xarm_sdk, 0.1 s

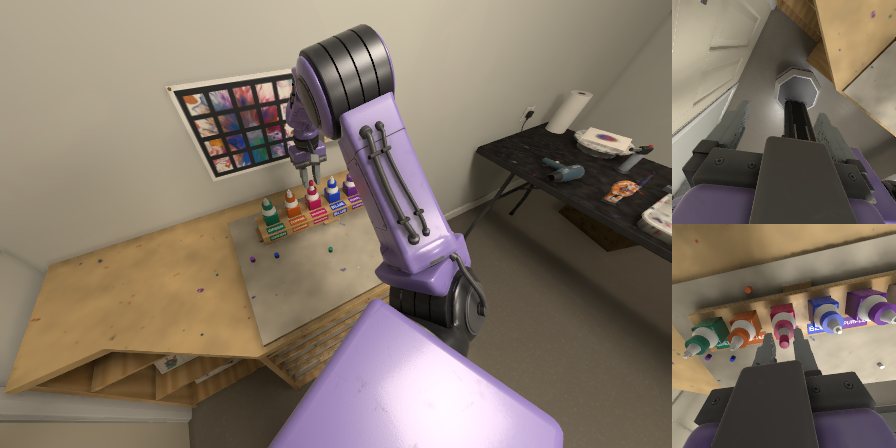R 514 -463 1038, 0 0 -100, -40 -91 0, 28. L 360 201 1229, 0 0 -100, 0 -100 0, 94. Base. Head -52 48. Camera 98 -62 1480, 41 -52 -75, -79 -62 0
right.set_servo_cartesian([513.6, -463.3, 1037.7, 179.8, 0.0, -23.8])
right.set_gripper_position(253)
left.set_servo_cartesian([360.0, 200.7, 1229.3, 180.0, 0.0, 0.0])
left.set_gripper_position(850)
base.move(0.0, 0.0, 0.0)
head.move(-52.0, 48.5)

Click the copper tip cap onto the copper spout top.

right.set_servo_cartesian([513.6, -463.2, 1045.5, 179.7, 0.1, -23.9])
left.set_servo_cartesian([360.0, 200.9, 1229.2, 180.0, 0.0, 0.0])
